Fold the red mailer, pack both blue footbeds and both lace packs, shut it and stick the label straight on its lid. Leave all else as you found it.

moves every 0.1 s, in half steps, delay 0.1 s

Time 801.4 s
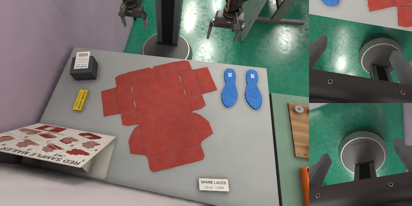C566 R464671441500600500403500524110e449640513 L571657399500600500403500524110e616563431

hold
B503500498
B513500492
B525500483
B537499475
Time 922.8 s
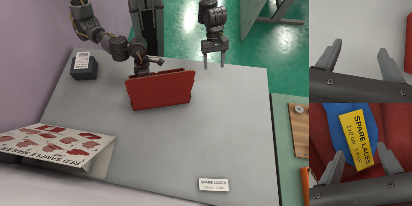C566 R481682352513591461509460409057e409639409 L566671370517583447402519500067e583638468

R434446533487520506500 L599500553509510469504e627436515
R433456526495534493500 L598496559510510471500e576448544
R435472516500546476500 L598494561512508474504e550456560
R437486505503554468500 L600494558514504474500e537460564
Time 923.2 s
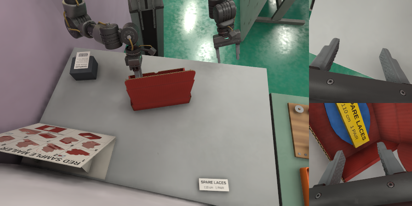C566 R471674357508588454496454411057e402640416 L583671380529582450407536506071e600628472

R439494499505552468500 L601498554514500476504e531462559
R440496497503550468500 L603498552513496478500e524464554
R441494503501550468500 L603498554513494480504e516466553
R440488507501552470500 L603496556513492482500e510470552
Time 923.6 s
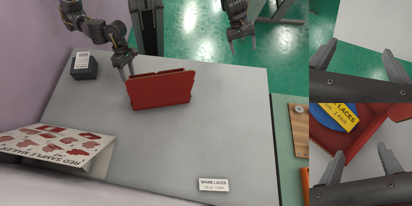C566 R459672358511587453454462420057e393640427 L604670391542580457415551512079e607620485

R442488511503552470514 L600496558511490481504e505474547
R443486514505552470500 L602496558511488483500e499478544
R447484516505550470533 L603498556511486483504e498480538
R450482521504552472500 L605498556511488483500
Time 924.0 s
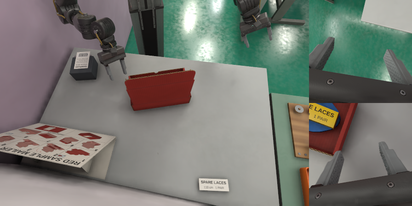C566 R447669360512586450421477443070e387640440 L625669403554577467421560511087e607615496

R452476523502552472526e536498582 L593496551509490483500
R452474525502550472500e565500591 L556496531
R455480528504544474500e572498584 L521498509503496496500
R469488518504526486500e538498542 L502500502
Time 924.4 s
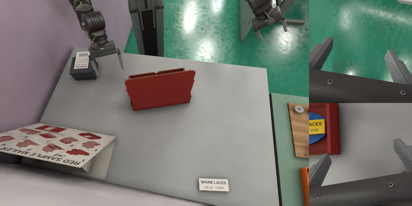C566 R436665366511585448402500480110e402640465 L643669413564573476427567510091e607612501

R483494504501510496500
L498500498
hold
hold
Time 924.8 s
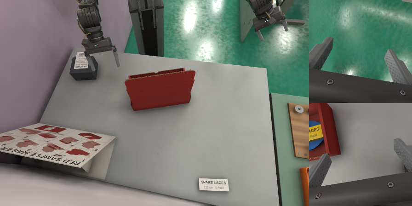C566 R433663367510585448401504487110e404640466 L643669413564573477427567509091e608611501

hold
hold
hold
R500500500
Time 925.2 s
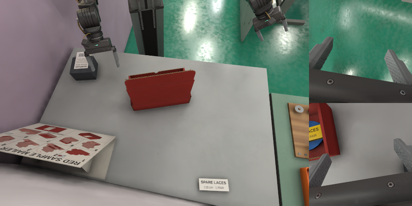C566 R433664367510585448401504487110e404640466 L643669413564573477427567509091e608611500

hold
hold
B501500500
B510500500
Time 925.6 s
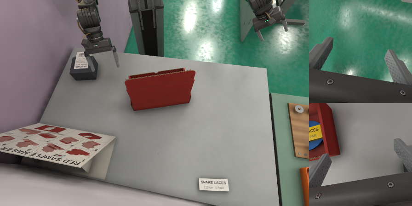C566 R433663367510585448401504487110e404640466 L643669413564573477427567509091e608611500

B525500500
B540500501
B550500501
B553500501
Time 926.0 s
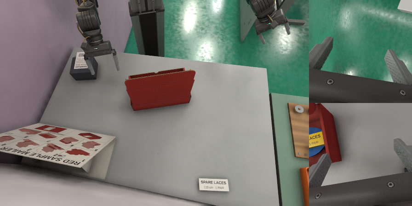C566 R434663359510584447401504487110e405640457 L644668404564573476427568509091e609611491

B552500501
B542500501
B528500500
hold
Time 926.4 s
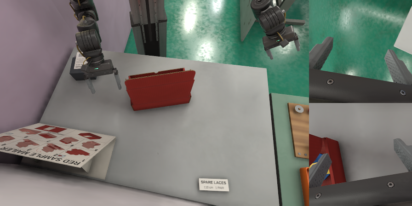C566 R438664336510585448401504487110e408640436 L648669381564573477427567510091e612611470

B502500494
B500500482
B501500469
R499502496 L499500492 B502500458
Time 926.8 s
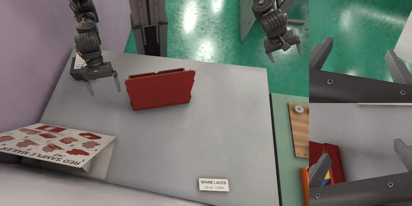C566 R436663335509585447401504489110e409640434 L647669377564573475427567511091e613611464

B503500448
L498500496 B503500439
B502500432
R498498504 L498498502 B502500427
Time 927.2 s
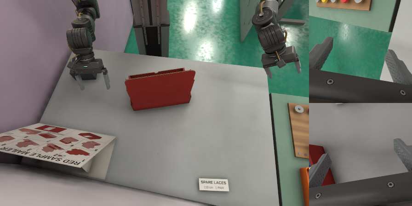C566 R422664342501585447400504504110e410640445 L636669351559573466429567522091e617611443

B503500424
B504500422
R500502498 B504500422
B503500426
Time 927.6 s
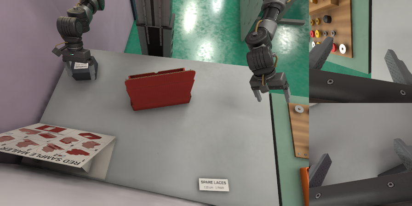C566 R403663358489585448404504526110e414640460 L614669318550573454436567537091e616611412

B503500430
B503500438
B502500445
B502500456
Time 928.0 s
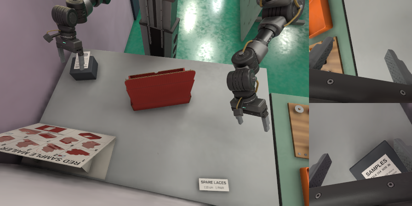C566 R388664377477585452412504548110e423640476 L584669291538573443446568550091e607611379

L503500501 B502500466
R500500500 B501500478
R500500500 L502500503 B500500490
R502498499 L502500503
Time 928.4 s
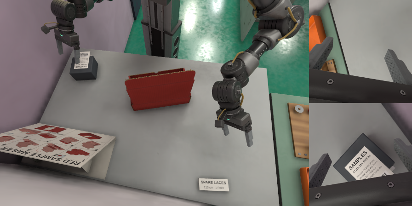C566 R384664385473585454417504555110e426640479 L572669282533573440451567555091e603611371

hold
hold
hold
hold
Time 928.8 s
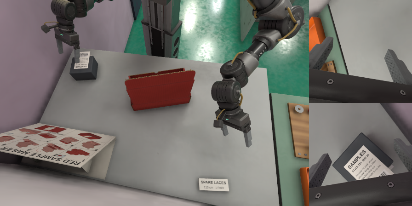C566 R384663385473585454417504556110e427640479 L572669282533573440451567555091e603611371

hold
L489506479501504509504e446560546
L481514460502506515500e398604563
L479522456506506520500e383604539
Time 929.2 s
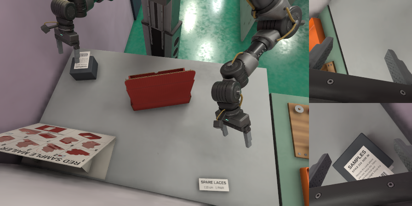C566 R384663385473585454417504555110e427640479 L571669280531574440450567556091e599615374

L477520453506508520503e400574495
L471528440507510526500e403560455
L466538427511512533500e411544417
L461546420521514537500e424520373
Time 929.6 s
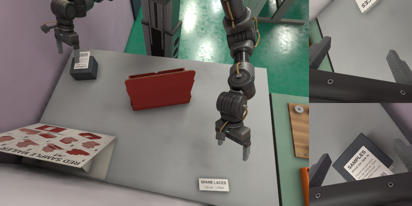C566 R384663385473585454417504555110e427640479 L566674270516580442444556561098e577633375

L462548422535514537500
L463544426541512535500
L467536440538510530500
L474532452533508526500
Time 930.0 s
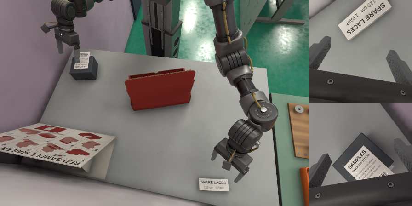C566 R384663385473585454417504555110e427640479 L558683253489591459439526575098e565632345

L480528461528508522500e490428383
L487518475520506516500e490446421
hold
L498502501
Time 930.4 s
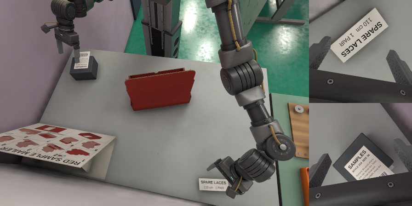C566 R384663385473585454417504555110e427640479 L553689244472594480441500581098e563618321

hold
hold
L492524488502500499500
L483544477
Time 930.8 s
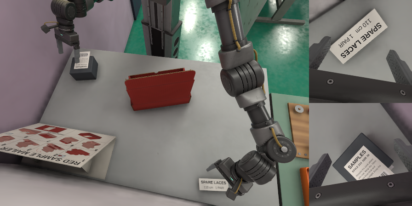C566 R384663385473585454417504555110e427640479 L553689245472594480441500581098e563618321

L484548479
L494538490
L499520498
L500506500499498498500
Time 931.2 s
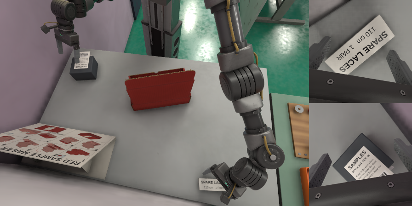C566 R384664385473585454417504556110e427640479 L551698241472594481442499581098e560615316

L500500500
L500500500499500498460
L500500500500500500460
L500500500500500500460
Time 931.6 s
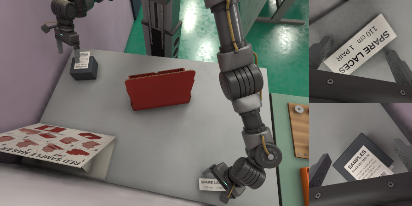C566 R384663385473585454417504555110e427640479 L551699241473594480441500581098e560616317

L500500500500500500460
L500500500500500500460
L500500500500500500490
L500500500500500500460
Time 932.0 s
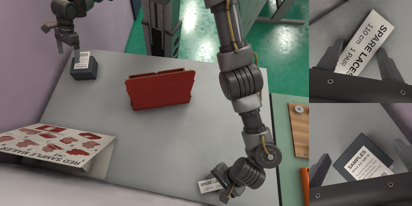C566 R384663385473585454417504555110e427640479 L551699241473594480441500581058e560615317

L500500500500500500460
L500498500500500500460
L500498500500500500460
L500500500500500500490
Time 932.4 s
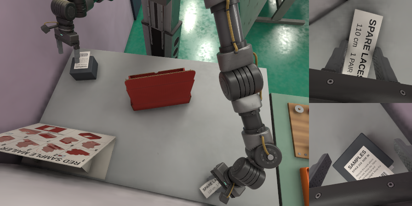C566 R384663385473585454417504555110e427640479 L551699241473594480441500581043e560615317

L500500500500500500490
L500500500500500500490
L500498500500500500490
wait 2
L500500500
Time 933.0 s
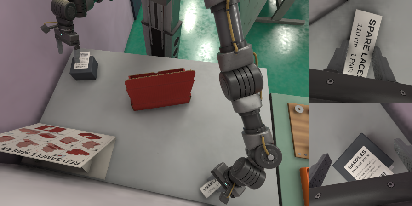C566 R384663385473585454417504555110e427640479 L551699241473594480441500581040e560615316

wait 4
L497500499
hold
hold
L500498500
hold
hold
